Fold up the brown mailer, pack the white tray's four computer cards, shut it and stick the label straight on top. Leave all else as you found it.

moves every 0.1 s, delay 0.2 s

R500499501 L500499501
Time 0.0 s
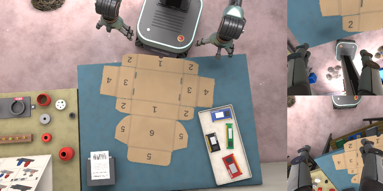C581 R470794362500600500596500473126t500425646i512574647m488574647e491752437 L576796344500600500404500527126t500575645i512426647m488426647e598756418

hold
R500499501500501500500
R500499500499503500500
R500499499499504499500
R500500498499506499500
R500500497499508499500
R500499496498510498500
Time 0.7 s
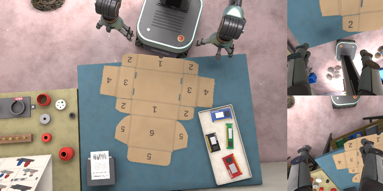C581 R470794362501600500595499469126t500425646i512574647m488574647e490752437 L577796344500600500404500527126t500575645i512426647m488426647e598756418

R500499495498511498500
R500499494498513498500
R500499493498515497500
R499499493498517496500
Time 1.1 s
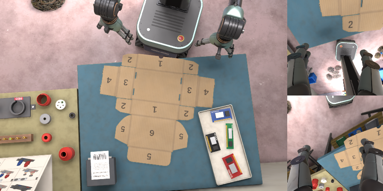C581 R470794359503600497589496455126t500425646i512574647m488574647e489752436 L576796344500600500404500527126t500575645i512426647m488426647e598756418

R499499492498518496500
R500499491497519496500
R500498491497521495500
R500498491498523494500
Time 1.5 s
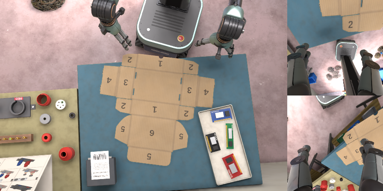C581 R470794356507600493575490435126t500425646i512574647m488574647e486752435 L576796344500600500404500527126t500575645i512426647m488426647e598756418

R499497490499524493500
R499497490499524493500
R499497489499525492500
R499497488499527492500
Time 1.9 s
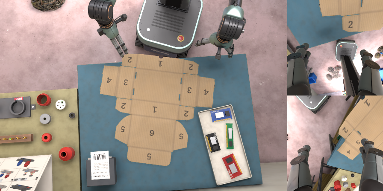C581 R470794351513598487545483413126t500425646i512574647m488574647e483751434 L576796344500600500404500527126t500575645i512426647m488426647e598756418

R499496489500528491500
R499495489501529490500
R499494488501529489500
R498494488501529488500
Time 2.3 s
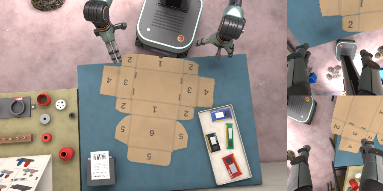C581 R470793345519596481505480402126t500425646i512574647m488574647e479750432 L576796344500600500404500527126t500575645i512426647m488426647e598756419

R498494489502529487500
R498493488503530487500
R498493488503530487500
R498492489504530486500
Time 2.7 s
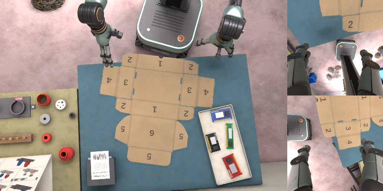C581 R469790340527593475462486409126t500425646i512574647m488574647e475749430 L576796344500600500404500527126t500575645i512426647m488426647e598756419

R497491489504530485500
R496491489505529485500
R496491489505529484500
R496490489506529484500
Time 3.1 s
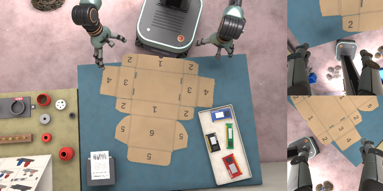C581 R468787334533589468427503432126t500425646i512574647m488574647e471747429 L576796344500600500404500527126t500575645i512426647m488426647e598756419

R496490490506528484500
R496489490506526484500
R495490491507525484500
R495490491507524484500
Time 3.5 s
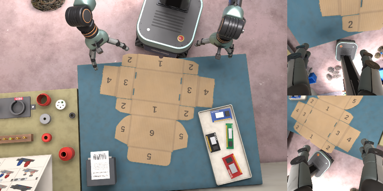C581 R466783329539584462410527467126t500425646i512574647m488574647e467746427 L576796344500600500404500527126t500575645i512426647m488426647e598756419

R495489491507523484500
R496490493506522484500
R495489493506521485500
R496490494506519486500
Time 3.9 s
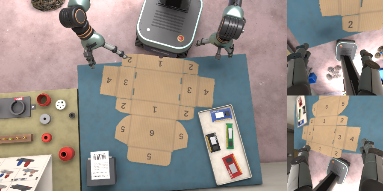C581 R464779325544578456413549501126t500425646i512574647m488574647e463744426 L576796344500600500404500527126t500575645i512426647m488426647e598756419

R496490493506518486500
R496491494506516487500
R495491495506514488500
R496492496505513489500
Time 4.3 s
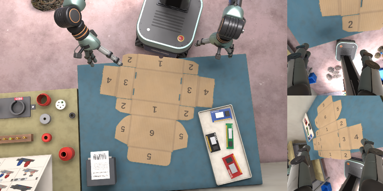C581 R463776322547574452426563524126t500425646i512574647m488574647e461742425 L576796344500600500404500527126t500575645i512426647m488426647e598756419

R497493496504512490500
R497493497504510491500
R497494498503508493500
R498495499503507494500
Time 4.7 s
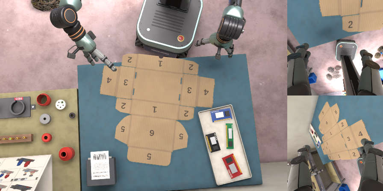C581 R461773320549570448444571543126t500425646i512574647m488574647e459741425 L576796344500600500404500527126t500575645i512426647m488426647e598756419

R499496499502505495500
R499496499501504497500
R500498500501502498500
hold
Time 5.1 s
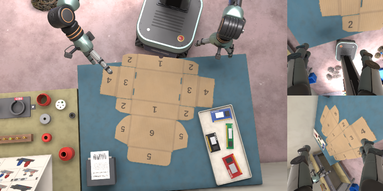C581 R460771319550568447452573549126t500425646i512574647m488574647e458741424 L576796344500600500404500527126t500575645i512426647m488426647e598756419

hold
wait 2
R501498502
hold
R501498502
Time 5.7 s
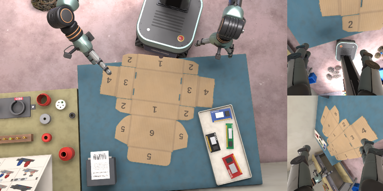C581 R460771319550568447453573550126t500425646i512574647m488574647e458741424 L576796344500600500404500527126t500575645i512426647m488426647e598756419

hold
hold
Rt500503500i500497500m500497500 L495495502496505504500t500497500i500504500m500504500
Rt500512500i500489500m500489500 L490491504493510507500t500488500i500512500m500512500
Ri500488500m500488500 L488489505491513509500t500488500i500512500m500512500
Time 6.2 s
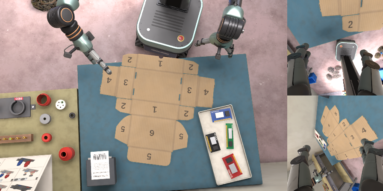C581 R460771319550568447453573550126t500426646i512573647m488573647e458741425 L575795344498600498404499530126t500574646i512427647m488427647e598756419

Rt500510499i500489499m500489499 L487489505491514510500t500490500i500511500m500511500
Rt500507499i500490499m500490499 L487490504490514510500t500493500i500511500m500511500
Rt500506500i500489500m500489500 L487490504490513510500t500494500i500511500m500511500
Rt500506500i500488500m500488500 L487490504491513509500t500494500i500511500m500511500
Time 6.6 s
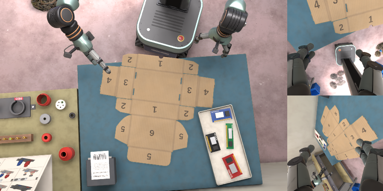C581 R460771319550568447453573550104t500438646i512559647m488559647e458741425 L570791345486598489411493545104t500562646i512440647m488440647e601757426

Rt500506500i500487500m500487500 L487490504491513509500t500494500i500511500m500511500
Rt500508500i500488500m500488500 L487490503491513509500t500493500i500511500m500511500
Rt500508500i500488500m500488500 L487490504491513510500t500492500i500504500m500504500
Rt500509500i500488500m500488500 L488490504491513510500t500491500i500504500m500504500
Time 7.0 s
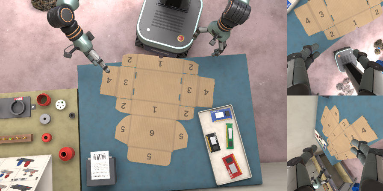C581 R460771319550568447453573550082t500446645i512545646m488545646e458741424 L564788346471593480423489562083t500554646i512454647m488454647e605757431

Rt500509500i500488500m500488500 L488490504491513510500t500491500
Rt500509500i500495500m500495500 L487490503491513509500t500500499i500504500m500504500
Rt500510500i500495500m500495500 L487490503491513509500t500489499i500513499m500513499
Rt500512500 L487490503491513510500t500497500i500501500m500501500
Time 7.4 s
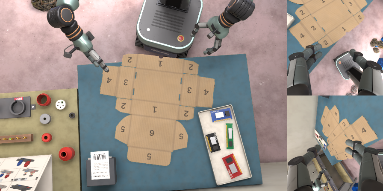C581 R460771319550568447453573550058t500456646i512531647m488531647e458741424 L559784347454585475437489577068t500544646i512459647m488459647e611757434

Rt500502500 L487490504491514510500t500489499i500505499m500505499
Rt500512498i500489498m500489498 L488490503491513510500t500502500i500494500m500494500
Rt500503500i500499500m500499500 L488490503491513509500
Rt500513497i500492498m500492498 L487490503491513509500
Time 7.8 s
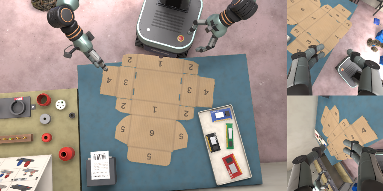C581 R460771319550568447453573550045t500466646i512528647m488528647e458741424 L553779348439575475454493589055t500537645i512465646m488465646e616756435

Rt500500501i500504501m500504501 L487491503491513510500
Ri500504501m500504501 L486490503491513510500
L487490503491513510500
L487490503491513509500
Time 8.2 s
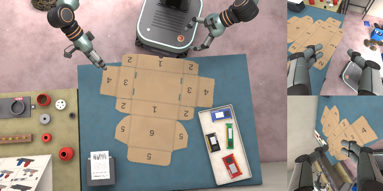C581 R460771319550568447453573550035t500473645i512525646m488525646e458741424 L546775349424561479475501597064t500541645i512460647m488460647e619755434

L488491502491513509500
L492493502494508506500
hold
hold
